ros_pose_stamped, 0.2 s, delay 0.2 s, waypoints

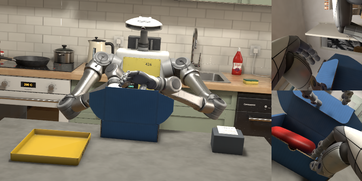R 669 -67 74, 30 15 -94, 95 1 31, 0, tips 17 41 134, 25 56 136, 7 57 134, -11 55 132. L 766 -26 204, 82 -48 -31, 20 75 -64, 56, tips 13 -14 134, 25 -87 136, 6 -87 135, -11 -87 131. Base. Camera 2516 91 559, -98 -5 -20, -6 100 6
right_pose: {position: {x: 0.6693, y: -0.0672, z: 0.0743}, orientation: {x: 0.685, y: 0.709, z: 0.160, w: 0.059}}
right_gripper: {position: 0.0000}
right_thumb: {thumb_x: 0.0171, thumb_y: 0.0413, thumb_z: 0.1335}
right_index: {index_x: 0.0248, index_y: 0.0563, index_z: 0.1357}
right_middle: {middle_x: 0.0066, middle_y: 0.0567, middle_z: 0.1338}
right_ring: {ring_x: -0.0113, ring_y: 0.0551, ring_z: 0.1317}
left_pose: {position: {x: 0.7658, y: -0.0258, z: 0.2045}, orientation: {x: -0.082, y: 0.806, z: -0.347, w: 0.473}}
left_gripper: {position: 0.0564}
left_thumb: {thumb_x: 0.0126, thumb_y: -0.0142, thumb_z: 0.1344}
left_index: {index_x: 0.0247, index_y: -0.0869, index_z: 0.1355}
left_middle: {middle_x: 0.0063, middle_y: -0.0868, middle_z: 0.1354}
left_ring: {ring_x: -0.0112, ring_y: -0.0872, ring_z: 0.1313}
base: {forward: 0.0000, left: 0.0000, turn_left: 0.000}

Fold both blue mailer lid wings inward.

right_pose: {position: {x: 0.6695, y: -0.0674, z: 0.0741}, orientation: {x: 0.685, y: 0.709, z: 0.160, w: 0.060}}
right_thumb: {thumb_x: 0.0170, thumb_y: 0.0411, thumb_z: 0.1329}
right_index: {index_x: 0.0243, index_y: 0.0575, index_z: 0.1351}
right_middle: {middle_x: 0.0072, middle_y: 0.0575, middle_z: 0.1332}
right_ring: {ring_x: -0.0113, ring_y: 0.0561, ring_z: 0.1317}
left_pose: {position: {x: 0.7273, y: 0.0020, z: 0.2248}, orientation: {x: -0.080, y: 0.804, z: -0.349, w: 0.475}}
left_gripper: {position: 0.0714}
left_thumb: {thumb_x: 0.0106, thumb_y: -0.0042, thumb_z: 0.1334}
left_index: {index_x: 0.0247, index_y: -0.0919, index_z: 0.1356}
left_middle: {middle_x: 0.0063, middle_y: -0.0918, middle_z: 0.1354}
left_ring: {ring_x: -0.0112, ring_y: -0.0922, ring_z: 0.1313}
base: {forward: -0.0003, left: 0.0006, turn_left: 0.000}
